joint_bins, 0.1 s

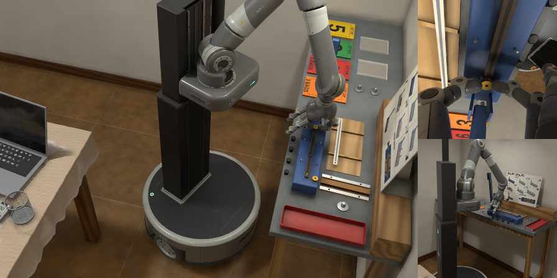R joints -55 35 -44 127 38 50 106, 434 160 71, -10 14 -98, -84 -55 1, 15, tips 0 -21 158, 30 105 171, 0 17 159, -30 105 172. Torso joints 783. Base. Camera 921 -1196 1495, -40 54 -74, 79 61 2

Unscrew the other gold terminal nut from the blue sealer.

134 128 136 124 116 129 103 0 128 126 129 128 129 127 128 129 129 128 129 127 128 128 128 128
